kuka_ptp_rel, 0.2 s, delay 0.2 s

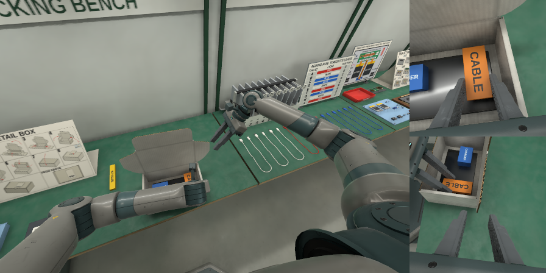R joints 46 51 -48 97 92 -76 -52, 599 -248 192, 4 57 -82, 100 -9 -2, 39. L joints 50 7 -96 104 16 -92 93, 510 -95 46, 54 -5 -84, -9 -100 0, 43. Torso joints 827. Base. Camera 132 -30 773, 65 -23 -72, -34 -94 0

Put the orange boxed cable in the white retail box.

L: PTP_REL {A1 -0.02, A2 -0.20, A3 0.06, A4 -0.27, A5 0.10, A6 -0.14, A7 -0.12}
L: GRIP(24.8)
